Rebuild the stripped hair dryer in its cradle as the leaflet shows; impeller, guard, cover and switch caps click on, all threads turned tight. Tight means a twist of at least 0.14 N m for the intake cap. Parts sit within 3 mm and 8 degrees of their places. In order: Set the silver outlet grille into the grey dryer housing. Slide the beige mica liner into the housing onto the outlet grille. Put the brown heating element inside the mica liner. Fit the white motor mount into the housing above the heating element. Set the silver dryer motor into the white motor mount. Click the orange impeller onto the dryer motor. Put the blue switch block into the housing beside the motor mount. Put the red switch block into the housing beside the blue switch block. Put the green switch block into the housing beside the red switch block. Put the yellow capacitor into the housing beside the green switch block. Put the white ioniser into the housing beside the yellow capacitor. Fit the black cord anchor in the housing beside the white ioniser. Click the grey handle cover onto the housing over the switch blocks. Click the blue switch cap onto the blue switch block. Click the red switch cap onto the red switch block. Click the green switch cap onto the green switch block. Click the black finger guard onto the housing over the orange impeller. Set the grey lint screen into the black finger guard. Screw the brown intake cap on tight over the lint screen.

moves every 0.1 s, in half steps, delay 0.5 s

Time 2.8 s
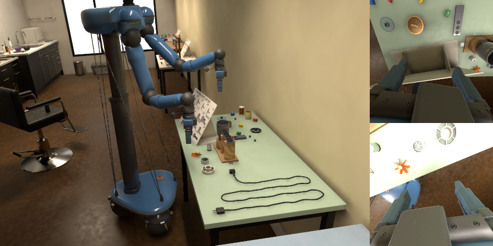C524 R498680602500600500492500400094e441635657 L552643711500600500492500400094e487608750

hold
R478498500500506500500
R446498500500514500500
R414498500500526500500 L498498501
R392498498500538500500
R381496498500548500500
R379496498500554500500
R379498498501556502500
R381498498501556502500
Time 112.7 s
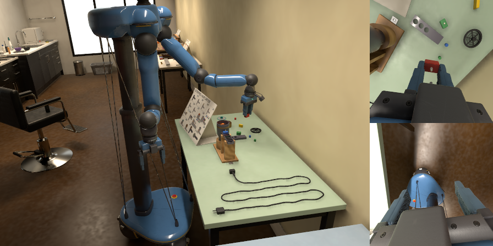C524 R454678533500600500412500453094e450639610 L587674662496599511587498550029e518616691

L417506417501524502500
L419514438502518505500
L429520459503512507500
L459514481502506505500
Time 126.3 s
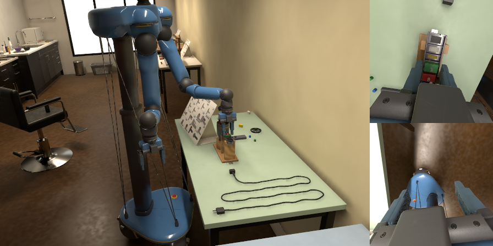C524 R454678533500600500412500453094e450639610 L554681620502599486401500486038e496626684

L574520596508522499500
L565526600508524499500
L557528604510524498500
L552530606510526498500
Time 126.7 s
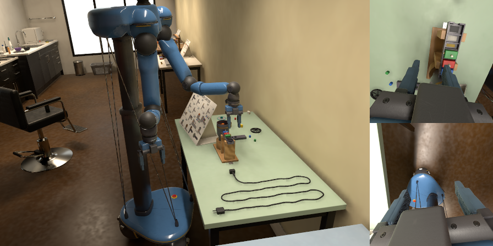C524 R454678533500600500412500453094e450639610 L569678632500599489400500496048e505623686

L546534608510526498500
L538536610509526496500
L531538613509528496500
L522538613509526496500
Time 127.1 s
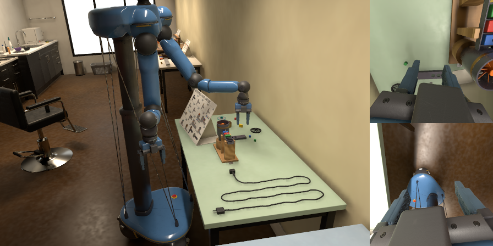C524 R454678533500600500412500453094e450639610 L582683652499600495401499511048e511621691

L516540613509524496500
L510542614509524496500
L502542613508522494500
L495546612508520494500
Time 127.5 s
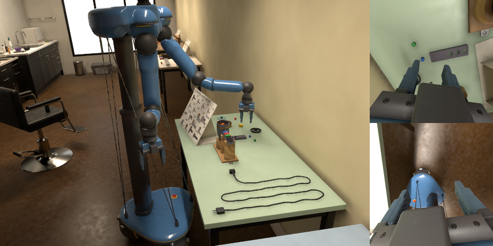C524 R454678533500600500412500453094e450639610 L593692679501600502406500534048e517620701

L488550606506518495500
L485554584505514498500
L487552559504510498500
L493530529
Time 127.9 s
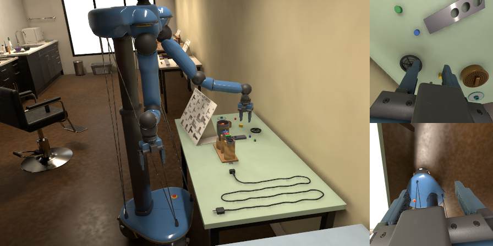C524 R454678533500600500412500453094e450639610 L595701705505600508414500550048e516622710

L497508508
hold
hold
hold
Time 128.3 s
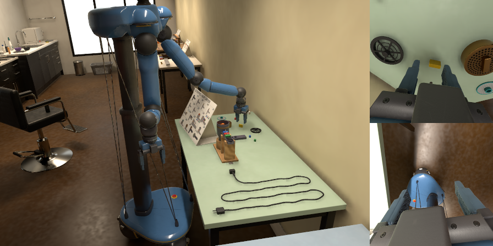C524 R454678533500600500412500453094e450639610 L592713723508599511420500560048e514624717

hold
L500508500
L500518500500502500500
L500520500
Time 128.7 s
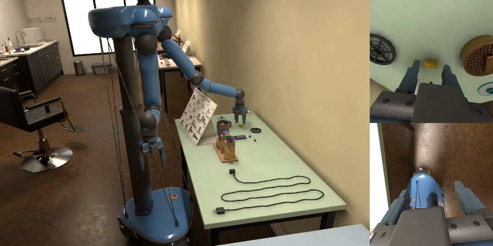C524 R454678533500600500412500453094e450639610 L592714724508599511420500560048e514624718

L499518498
L500510500
hold
L498500501
L497500499500500500460
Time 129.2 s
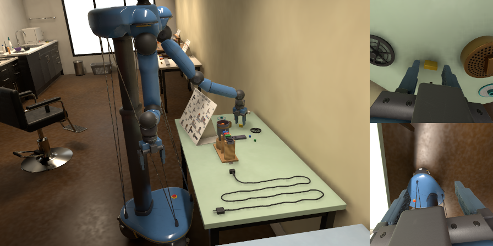C524 R454678533500600500412500453094e450639610 L592716725508599511421500561048e516622718

L499500498500500500460
L500500500500500500460
L500498500500500500462
hold
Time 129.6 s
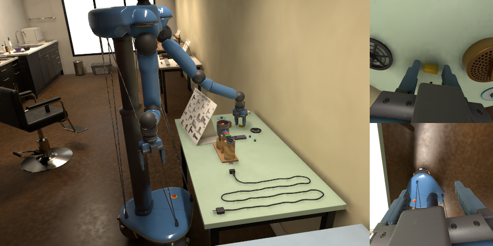C524 R454678533500600500412500453094e450639610 L592718725508599511421500561048e517622718

L500500500
L500496500
L501470502
L500450500
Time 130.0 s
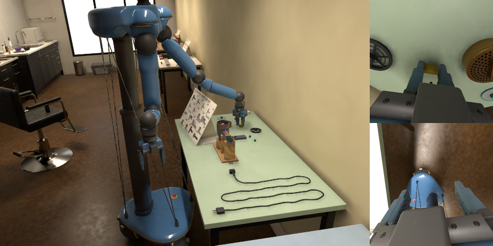C524 R454678533500600500412500453094e450639610 L592718724508599511421500561029e517622718

L498462501
L498486501
L500498500500500500500
hold
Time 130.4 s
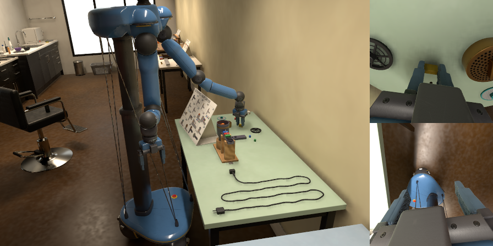C524 R454678533500600500412500453094e450639610 L592716724508599511421500561029e515623718

hold
hold
hold
L507484477500496500500
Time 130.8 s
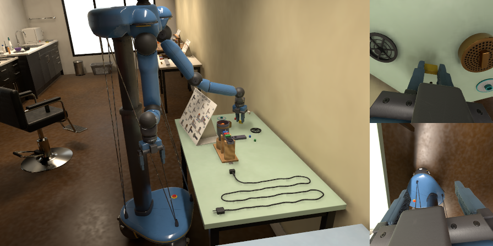C524 R454678533500600500412500453094e450639610 L592711724508599511421500561029e512625718

L516468449500492500500
L514456419500488500500
L504452397500484500500
L492450390500482500500
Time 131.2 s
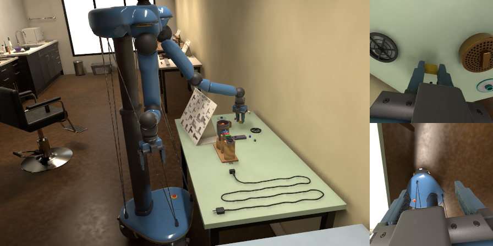C524 R454678533500600500412500453094e450639610 L592711724508599511421500561029e512625718

L483448389500478500500
L474450393500476500500
L468450394498476501500
L463452394498474501500
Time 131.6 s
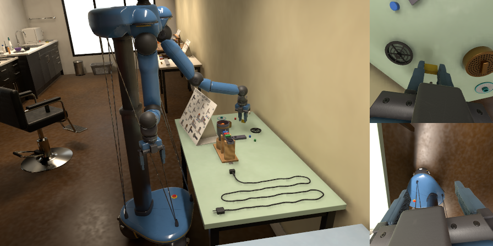C524 R454678533500600500412500453094e450639610 L594702708508599512415500553029e513624711

L460454395499472503500
L457456394499472503500
L454458393500474500500
L450462393500474500500
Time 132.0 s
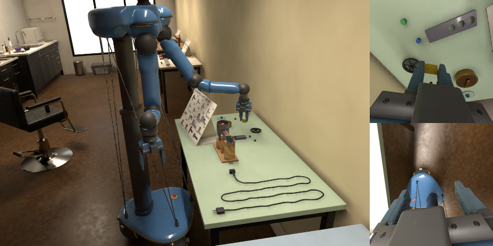C524 R454678533500600500412500453094e450639610 L589691683506599513407501538029e510624701

L448466394498474501500
L446470395498476501500
L444476394501476502500
L442486395500478500500
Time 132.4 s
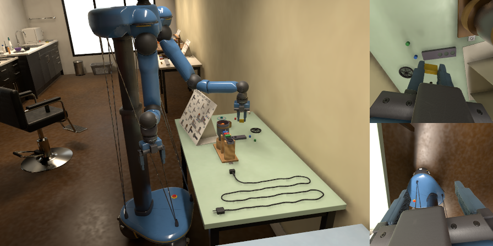C524 R454678533500600500412500453094e450639610 L580681660503599514402500517029e509623691

L442498395498482501500
L447510406498486501500
L454516422498488501500
L473514455
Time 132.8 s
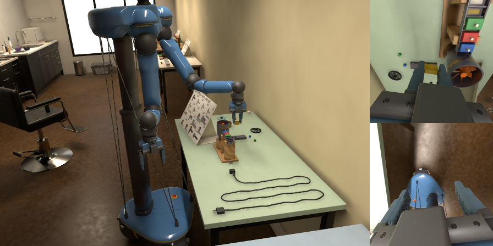C524 R454678533500600500412500453094e450639610 L568674636500599515400500498029e507618679

L492504486
hold
hold
hold
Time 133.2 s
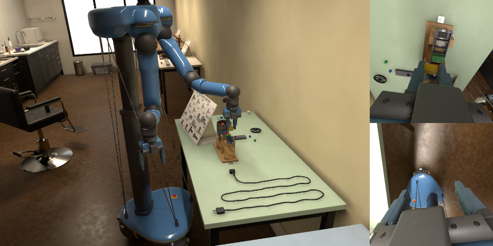C524 R454678533500600500412500453094e450639610 L556676615498599514401500486029e505612668

hold
L500516500
L501530502
L503528501
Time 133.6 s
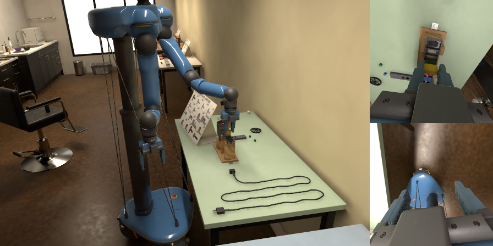C524 R454678533500600500412500453094e450639610 L555677613498599514401500486029e505611667

L502520499
L500518500
L498516501
L498516501
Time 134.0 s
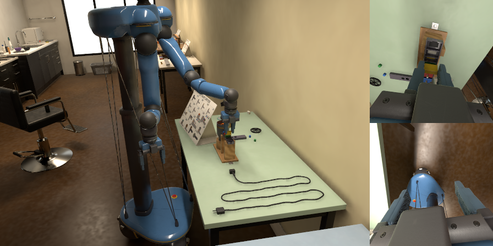C524 R454678533500600500412500453094e450639610 L555680614498599514401500486029e506611666

L500518500
L500512500
hold
hold
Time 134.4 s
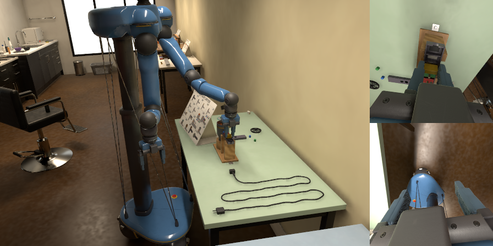C524 R454678533500600500412500453094e450639610 L555684614498599514401500486029e506609666

L499502503500500500510
L499502503500500500509
hold
hold
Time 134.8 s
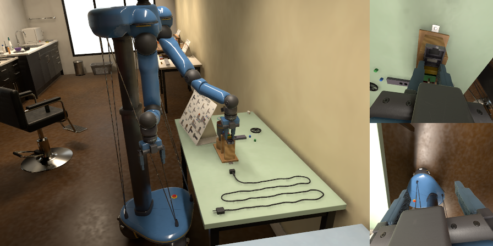C524 R454678533500600500412500453094e450639610 L555687613498599514401500486029e507608665

hold
hold
hold
hold
E506500
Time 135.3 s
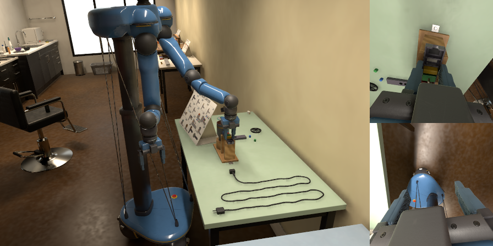C524 R454678533500600500412500453094e450640610 L555687614498599514401500486038e506609665

E523498
E549496
E579494
E607493
E631491
E649490
E659489
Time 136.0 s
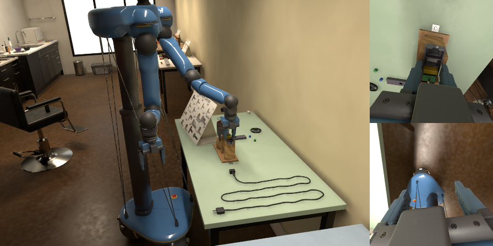C524 R454678533500600500412500453094e450639610 L555687614498599514401500486038e506609665

E661488
E656489
E644490
E625491
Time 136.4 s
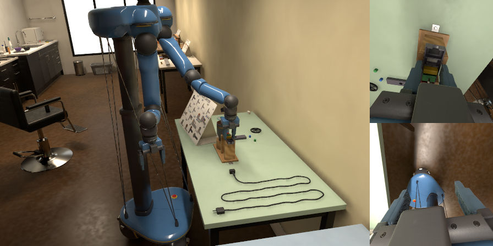C524 R454678533500600500412500453094e450639610 L555687614498599514401500486038e506609665

E599493
E569495
hold
hold
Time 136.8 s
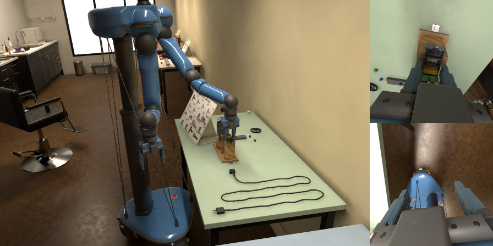C524 R454678533500600500412500453094e450639610 L555687614498599514401500486038e506609665

hold
hold
hold
hold
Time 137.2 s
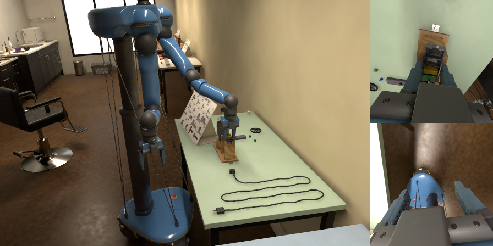C524 R454678533500600500412500453094e450639610 L555687614498599514401500486038e506609665

hold
E497500
E481501
E454503
E421504
E391506
E368507
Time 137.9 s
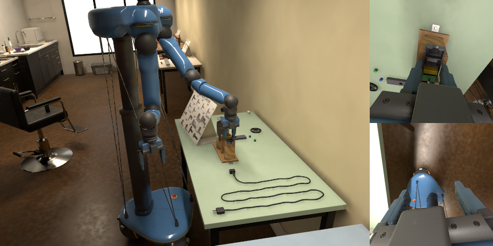C524 R454678533500600500412500453094e450639610 L555687614498599514401500486038e506609665

E355508
E353508
E361508
E381507
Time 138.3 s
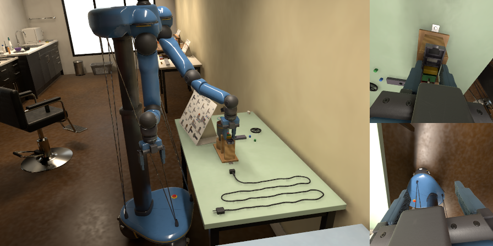C524 R454678533500600500412500453094e450639610 L555687614498599514401500486038e506609665

E409505
E444503
hold
hold
